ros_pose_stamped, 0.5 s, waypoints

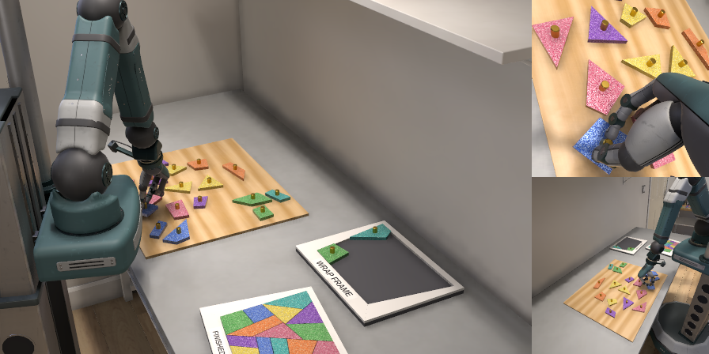R 151 379 39, -29 -18 -94, 56 77 -32, 5, tips 20 20 126, 22 41 116, 5 40 64. Base. Camera 302 -1335 985, 8 88 -46, 99 -11 -4
pose: {position: {x: 0.1513, y: 0.3788, z: 0.0390}, orientation: {x: -0.314, y: -0.933, z: 0.134, w: 0.112}}
gripper: {position: 0.0054}
thumb: {thumb_x: 0.0200, thumb_y: 0.0201, thumb_z: 0.1256}
index: {index_x: 0.0215, index_y: 0.0409, index_z: 0.1161}
middle: {middle_x: 0.0052, middle_y: 0.0400, middle_z: 0.0643}
base: {forward: 0.0000, left: 0.0000, turn_left: 0.000}

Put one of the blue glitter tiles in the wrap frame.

pose: {position: {x: 0.2630, y: 0.3217, z: 0.0695}, orientation: {x: -0.389, y: -0.907, z: 0.132, w: 0.095}}
gripper: {position: 0.0000}
thumb: {thumb_x: 0.0206, thumb_y: 0.0247, thumb_z: 0.1251}
index: {index_x: 0.0198, index_y: 0.0385, index_z: 0.1142}
middle: {middle_x: 0.0052, middle_y: 0.0400, middle_z: 0.0642}
